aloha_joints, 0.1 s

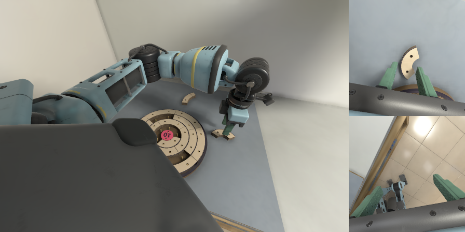R joints 152 74 -90 129 -68 105 -112, 376 -328 181, 0 0 -100, -17 -99 0, 110. L joints 125 37 -86 103 -90 94 14, 524 156 58, 1 -1 -100, -79 -61 0, 41. Torso joints 270. Base. Head 52 47. Camera 204 63 410, 42 54 -73, 79 -62 0
[2.178, 0.637, -1.494, 1.792, -1.567, 1.633, 0.246, 0.37, 2.649, 1.285, -1.570, 2.248, -1.186, 1.825, -1.960, 1.00, 0.270, 0.000, 0.000, 0.000, 0.908, 0.819]

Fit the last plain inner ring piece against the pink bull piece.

[2.150, 0.638, -1.506, 1.794, -1.594, 1.610, 0.245, 0.37, 2.649, 1.285, -1.570, 2.248, -1.186, 1.825, -1.960, 1.00, 0.270, 0.000, 0.000, 0.000, 0.907, 0.819]
